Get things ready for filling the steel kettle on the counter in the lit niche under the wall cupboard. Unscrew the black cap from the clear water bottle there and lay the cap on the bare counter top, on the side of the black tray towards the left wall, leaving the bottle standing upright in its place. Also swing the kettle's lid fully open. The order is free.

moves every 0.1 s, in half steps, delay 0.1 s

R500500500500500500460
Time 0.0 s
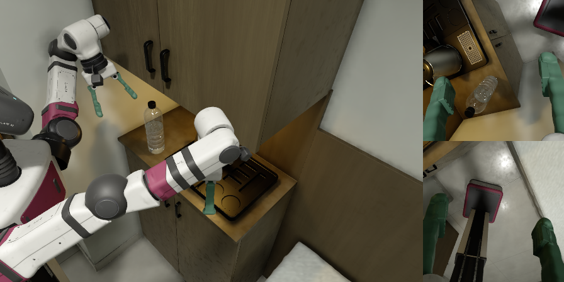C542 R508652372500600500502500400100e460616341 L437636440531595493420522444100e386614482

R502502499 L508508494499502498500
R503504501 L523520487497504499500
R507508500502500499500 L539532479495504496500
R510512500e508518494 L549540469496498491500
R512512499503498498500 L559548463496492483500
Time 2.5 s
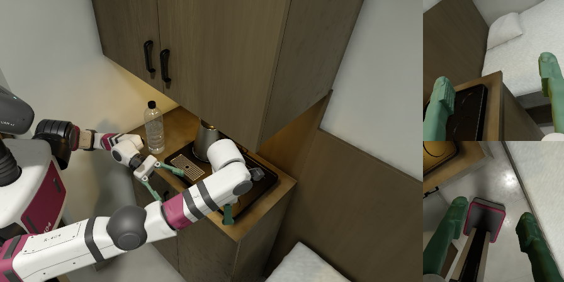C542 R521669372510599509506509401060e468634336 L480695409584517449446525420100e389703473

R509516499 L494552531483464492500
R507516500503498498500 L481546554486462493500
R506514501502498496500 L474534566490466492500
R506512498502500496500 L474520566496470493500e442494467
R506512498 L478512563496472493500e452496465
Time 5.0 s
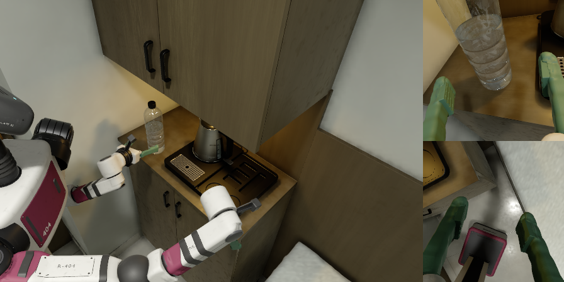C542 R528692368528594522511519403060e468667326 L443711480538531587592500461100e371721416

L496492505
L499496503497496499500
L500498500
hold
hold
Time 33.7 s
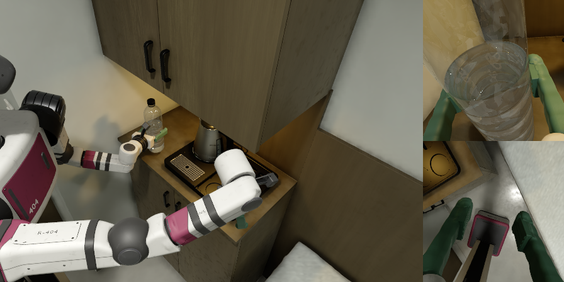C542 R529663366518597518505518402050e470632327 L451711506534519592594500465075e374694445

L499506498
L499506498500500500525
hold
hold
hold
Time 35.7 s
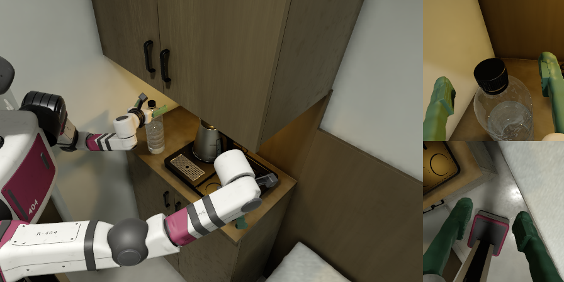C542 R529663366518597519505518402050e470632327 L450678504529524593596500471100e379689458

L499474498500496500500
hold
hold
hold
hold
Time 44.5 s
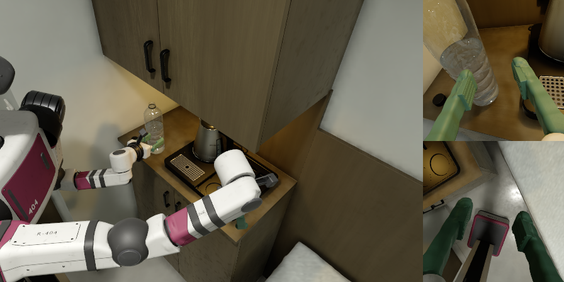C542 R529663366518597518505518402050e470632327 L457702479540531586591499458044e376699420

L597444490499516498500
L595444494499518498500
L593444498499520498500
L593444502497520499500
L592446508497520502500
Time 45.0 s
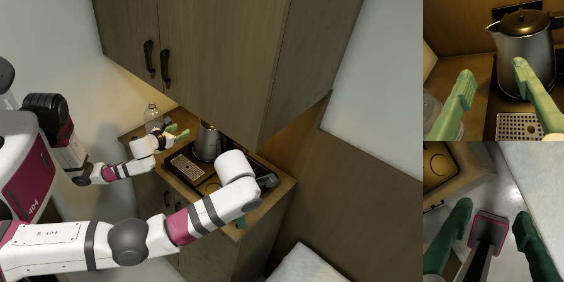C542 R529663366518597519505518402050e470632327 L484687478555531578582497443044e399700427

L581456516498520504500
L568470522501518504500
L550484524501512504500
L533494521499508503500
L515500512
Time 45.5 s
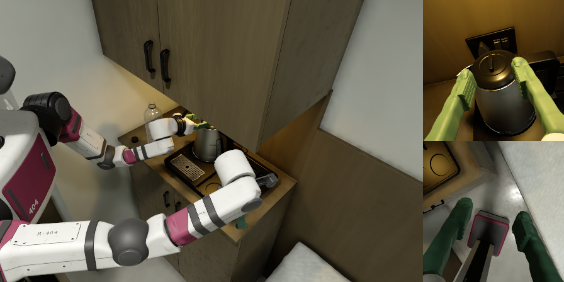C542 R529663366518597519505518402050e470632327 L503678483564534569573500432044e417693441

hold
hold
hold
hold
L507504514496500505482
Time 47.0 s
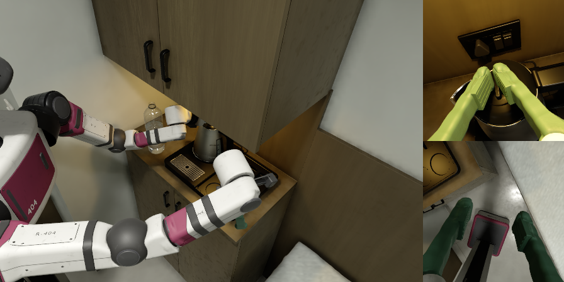C542 R528663366518596519505518402050e470632327 L511683495561548564572500431000e425685454

hold
hold
hold
hold
hold
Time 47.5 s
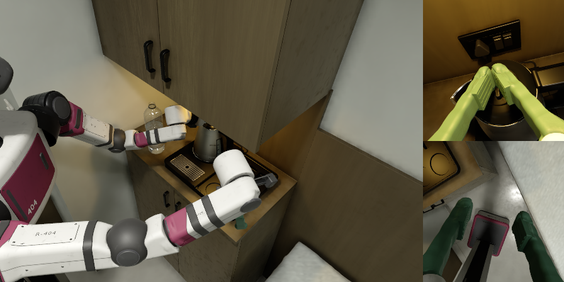C542 R528663366518597519505518402050e470632327 L511683495561548564572500431000e425685454

hold
L503506501498500501514
L503502501
hold
hold
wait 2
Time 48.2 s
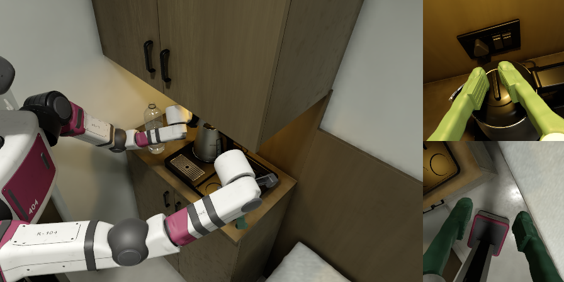C542 R529663366518597518505518402050e470632327 L512684495560548563572500431018e425685454

hold
hold
R500500500 L500506500
L500510500
L500510500502502499500
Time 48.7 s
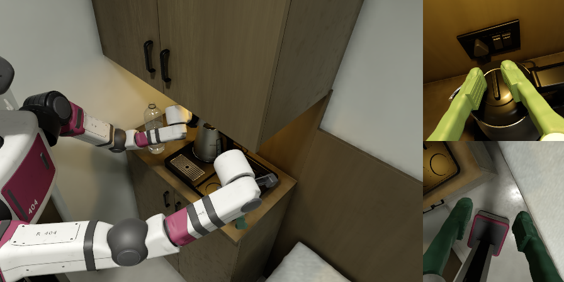C542 R529663366518597519505518402050e470632327 L512684495560548563572500431020e425685454

L500506500
L498502501501500497500
hold
hold
L500502500500500500480
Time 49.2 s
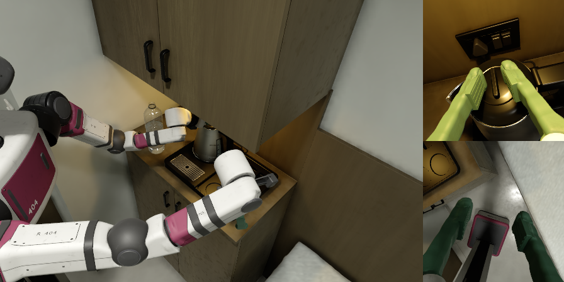C542 R529663366518597519505518402050e470632327 L512685495562547564572500430020e423685454

hold
hold
hold
hold
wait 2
R500500500
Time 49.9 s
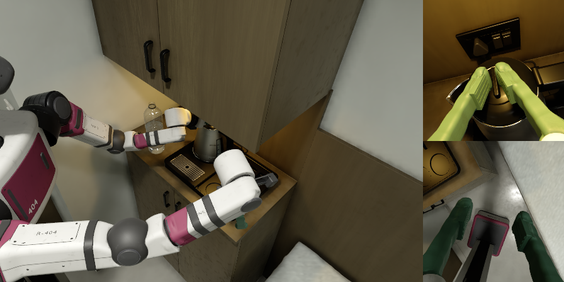C542 R529663366518597518505518402050e470632327 L512686495561547564572500431007e423686454

hold
L500500500
hold
hold
L502496499504500507500
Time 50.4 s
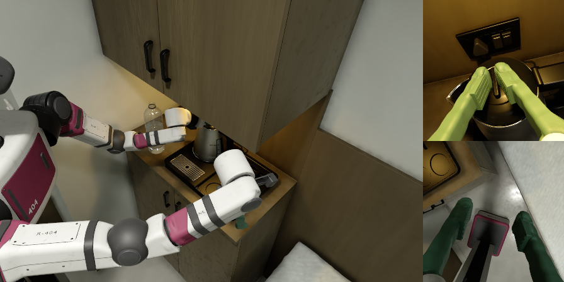C542 R529663366518597518505518402050e470632327 L512686495561547564572500431006e423686454

L503494498511500512500
L505490497517500518500
L507488496519500521500
L507488493522500522500
L507486493524500525500
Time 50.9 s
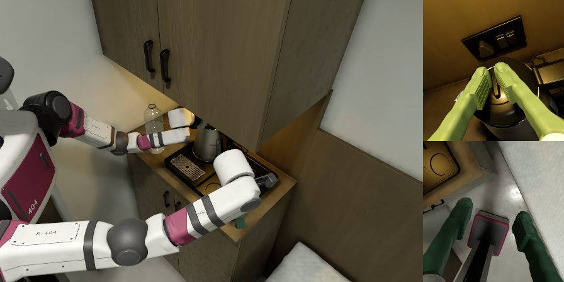C542 R529663366518597518505518402050e470632327 L512684495555547569571517432005e428685450

L509488492524500525500
L509488492524500525500
L509488492524500525500
L510490491524500525500
L510490491524502525500
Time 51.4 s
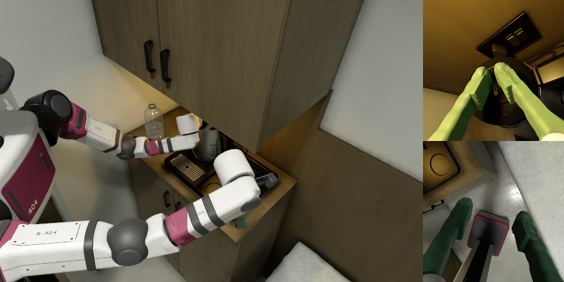C542 R529663366518597518505518402050e470632327 L514680493544541580563549440005e436683443

L512492489524502525500
L512492489524500525500
L512494489524500525500
L512496489524500525500
L512496489522500526500
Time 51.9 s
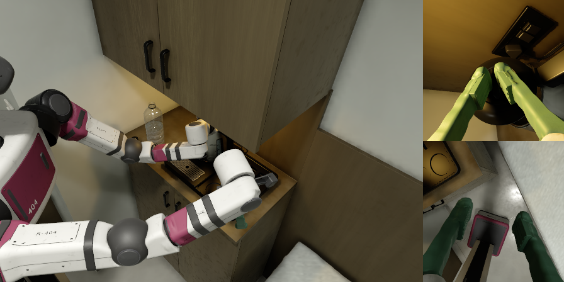C542 R529663366518597518505518402050e470632327 L517678490535530589547576455005e441681437

L512498489521502524500
L512498489521502524500
L514500488524500525500
L514502488524500525500
L512502489521502524500
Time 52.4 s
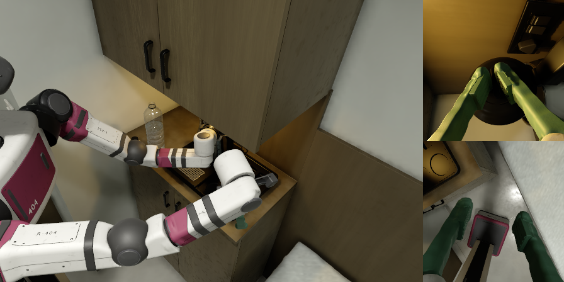C542 R529663366518597518505518402050e470632327 L520677487529516594526593476005e446678433

L512504489521502524500
L510504491520500523500
L509504492515500519500
L507504496512500514500
L505504497508500509500
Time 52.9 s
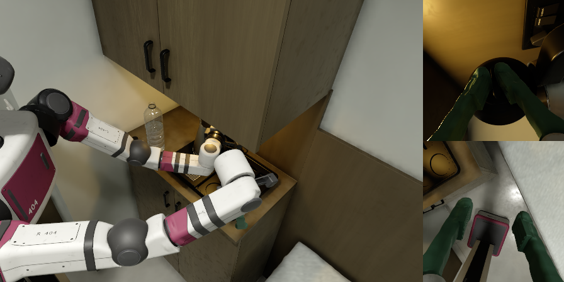C542 R529663366518597518505518402050e470632327 L523677484527503596504600496005e449675430

L503502498503500505500
hold
hold
L500502500
L500502500500500500522
hold
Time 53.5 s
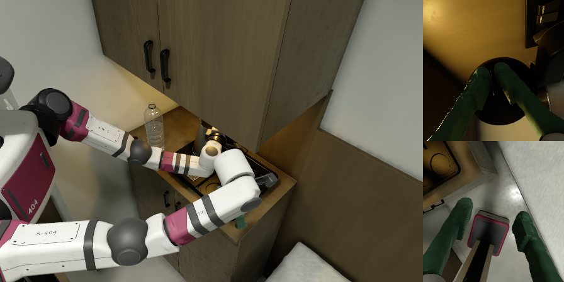C542 R529663366518597519505518402050e470632327 L524677484527500596500600500005e450674430

hold
hold
hold
hold
hold
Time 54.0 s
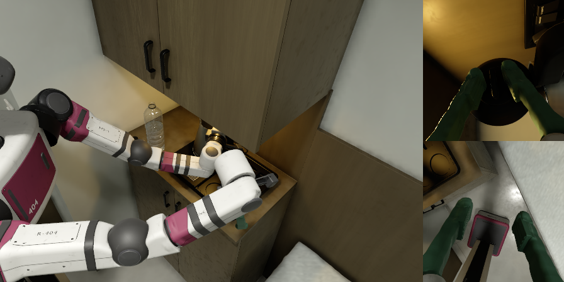C542 R529663366518597518505518402050e470632327 L524678484527500596500600500026e450674430

hold
L499498498
L499498484498500494500
L496500466497500488500
L486500454496500483500
L473498446494500480500
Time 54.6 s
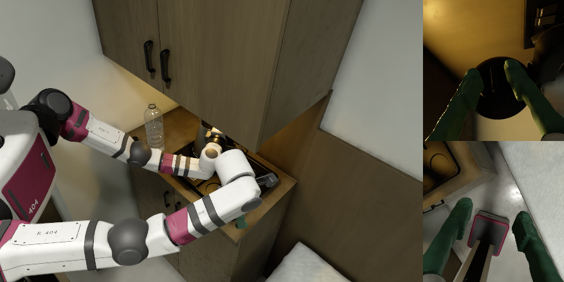C542 R529663366518597518505518402050e470632327 L524678480527500596504600499028e449675428

L461500439493500478500
L457500440493500476532
L460500448494500477500
L467500455497498481500
L477500465497498485500
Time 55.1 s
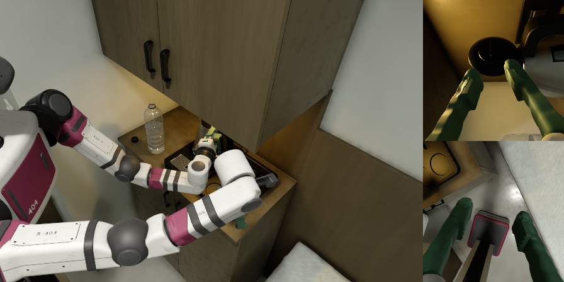C542 R529663366518597519505518402050e470631327 L515678466528501596523597492028e440684419

L484500477498498489500
L492500488
hold
hold
hold
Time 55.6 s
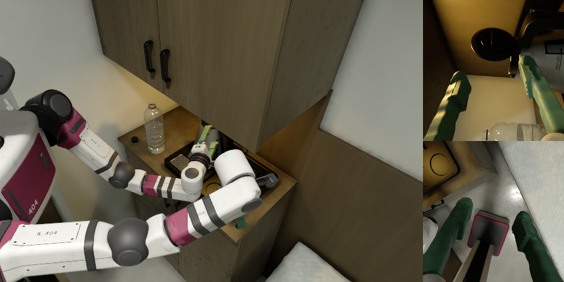C542 R529663366518597519505518402050e470632327 L510678458527500596533594490060e437686415

hold
hold
hold
hold
hold
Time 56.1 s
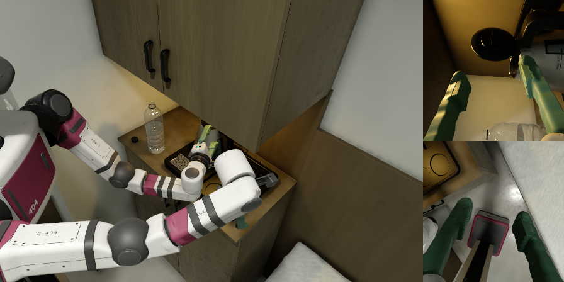C542 R529663366518597519505518402050e470632327 L510678459527500596533594491060e437686415

hold
hold
hold
hold
hold
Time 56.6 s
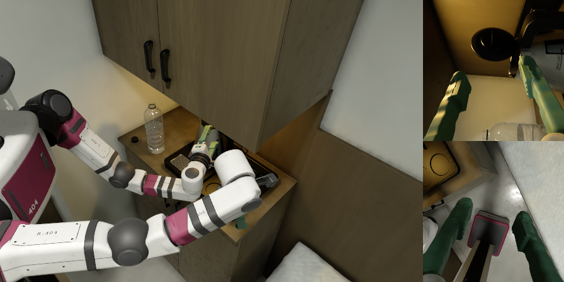C542 R529663366518597519505518402050e470632327 L510678459527500596533594491060e437686415

done
